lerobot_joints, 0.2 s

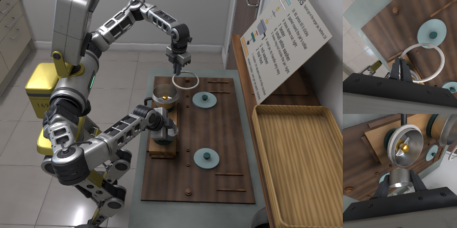R joints 132 61 -125 126 -81 46 66, 429 -152 1003, 40 43 -81, -3 89 46, 52. L joints 120 40 -109 95 -67 93 -84, 446 197 1022, -5 5 -100, 71 -71 -7, 5. Torso joints 357. Base. Camera 453 -953 1880, -2 71 -70, 100 3 1
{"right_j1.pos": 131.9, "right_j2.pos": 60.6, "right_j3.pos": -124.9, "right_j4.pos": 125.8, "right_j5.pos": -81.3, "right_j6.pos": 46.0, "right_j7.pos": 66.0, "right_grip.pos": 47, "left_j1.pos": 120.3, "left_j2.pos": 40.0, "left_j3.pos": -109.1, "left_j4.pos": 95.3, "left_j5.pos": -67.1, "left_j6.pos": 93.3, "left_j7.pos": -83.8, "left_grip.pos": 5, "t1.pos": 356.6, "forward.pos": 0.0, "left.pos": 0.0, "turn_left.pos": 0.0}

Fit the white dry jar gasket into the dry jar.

{"right_j1.pos": 122.8, "right_j2.pos": 68.6, "right_j3.pos": -123.0, "right_j4.pos": 132.0, "right_j5.pos": -109.3, "right_j6.pos": 51.4, "right_j7.pos": 65.8, "right_grip.pos": 38, "left_j1.pos": 122.7, "left_j2.pos": 39.5, "left_j3.pos": -106.7, "left_j4.pos": 102.3, "left_j5.pos": -63.9, "left_j6.pos": 94.8, "left_j7.pos": -82.9, "left_grip.pos": 0, "t1.pos": 356.3, "forward.pos": -0.1, "left.pos": 0.1, "turn_left.pos": 0.0}
